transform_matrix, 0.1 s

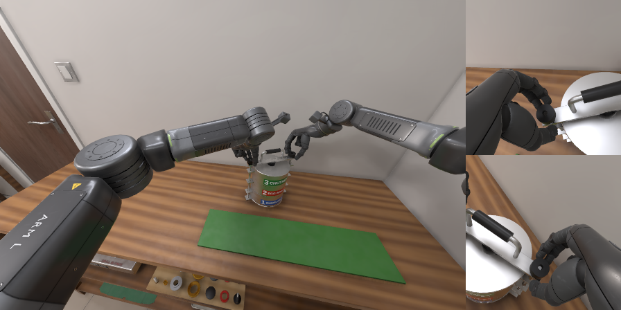R 638 -249 214, -10 22 -97, 92 39 -1, 31, tips 15 24 124, 23 70 125, 6 70 125, -10 41 62, -21 39 57. L 595 -76 216, 10 -22 -97, -90 -44 0, 30, tips 15 -24 124, 24 -69 125, 6 -70 125, -10 -42 58, -22 -40 52. Base. Head -1 29. Camera 119 -4 551, 84 -1 -55, -1 -100 0
right matrix: -0.381 0.919 -0.102 0.638 0.893 0.394 0.217 -0.249 0.240 -0.009 -0.971 0.214; gripper: 0.031; thumb: 0.015 0.024 0.124; index: 0.023 0.070 0.125; middle: 0.006 0.070 0.125; ring: -0.010 0.041 0.062; little: -0.021 0.039 0.057
left matrix: 0.426 -0.899 0.102 0.595 -0.872 -0.438 -0.218 -0.076 0.241 0.004 -0.970 0.216; gripper: 0.030; thumb: 0.015 -0.024 0.124; index: 0.024 -0.069 0.125; middle: 0.006 -0.070 0.125; ring: -0.010 -0.042 0.058; little: -0.022 -0.040 0.052
base: 0.000 0.000 0.000
head: -0.009 0.513

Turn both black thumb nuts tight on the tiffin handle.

right matrix: -0.630 0.760 -0.157 0.638 0.739 0.650 0.180 -0.246 0.238 -0.002 -0.971 0.215; ring: -0.010 0.040 0.066; little: -0.021 0.039 0.058
left matrix: 0.662 -0.732 0.160 0.594 -0.710 -0.682 -0.179 -0.076 0.240 0.005 -0.971 0.215; gripper: 0.031; middle: 0.006 -0.069 0.125; ring: -0.010 -0.042 0.061; little: -0.021 -0.040 0.055
